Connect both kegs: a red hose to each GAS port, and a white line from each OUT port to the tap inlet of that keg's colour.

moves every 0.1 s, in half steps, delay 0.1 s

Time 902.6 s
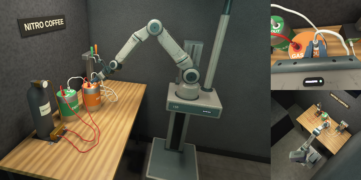C527 R428636540423562515520500598014e533535532

R502498500
R502496500
hold
hold
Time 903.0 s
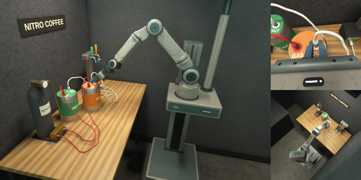C527 R428636540425565515520500598014e533535530

R502496500500500500516
hold
hold
hold
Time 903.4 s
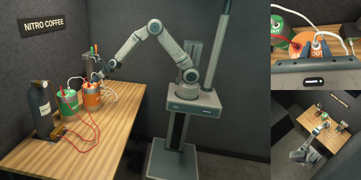C527 R428635540425565515520500598030e533534530

R508496497
R525484493
R546468490
R562458488
